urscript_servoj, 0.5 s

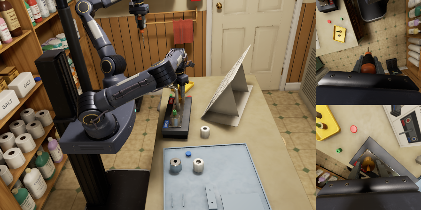R joints -15 73 53 79 -65 80 -139, 415 148 108, 0 -1 -100, 65 -76 0, 46. L joints -23 -28 -38 89 -37 105 45, 189 491 381, 0 -1 -100, -94 34 -1, 29. Torso joints 574. Base. Camera 489 -1052 867, -14 81 -57, 99 10 -10
servoj([-0.2672, 1.2673, 0.9243, 1.3798, -1.1400, 1.3893, -2.4230]) # right
rq_move(149) # right
servoj([-0.3948, -0.4867, -0.6606, 1.5552, -0.6502, 1.8289, 0.7867]) # left
rq_move(188) # left
set_torso([0.574])
set_base([0.000, 0.000, 0.0000])

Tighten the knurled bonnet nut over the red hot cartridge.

servoj([-0.2601, 1.2792, 0.9444, 1.3778, -1.1584, 1.4054, -2.6769]) # right
rq_move(255) # left
set_base([0.000, 0.000, 0.0001])
